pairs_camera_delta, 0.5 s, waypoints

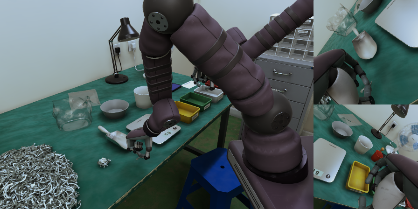R 198 -66 991, 1 89 46, -61 -36 70, 15, tips 15 18 121, 16 62 122, 6 35 79, -9 32 69, -22 32 62. L -65 203 879, -11 94 34, 76 29 -58, 0, tips 17 -32 122, 18 -47 124, 7 -37 68, -9 -36 60, -23 -34 54. Camera 620, -1 -88 -47

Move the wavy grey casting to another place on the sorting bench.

R: position x=-69 y=+72 z=+24 rotation rx=+0.0 ry=-10.4 rz=-5.0 grip=-1 thumb thumb_x=+0 thumb_y=+1 thumb_z=+0 index index_x=-1 index_y=+2 index_z=+1 middle middle_x=+0 middle_y=+0 middle_z=+1 ring ring_x=+0 ring_y=+0 ring_z=+1 little little_x=+0 little_y=+0 little_z=+1 | L: position x=+28 y=+20 z=+29 rotation rx=+0.1 ry=-0.4 rz=-0.5 thumb thumb_x=+1 thumb_y=-3 thumb_z=-1 index index_x=+1 index_y=+3 index_z=-2 middle middle_x=+0 middle_y=+1 middle_z=+2 ring ring_x=+0 ring_y=+1 ring_z=+2 little little_x=+0 little_y=+1 little_z=+2
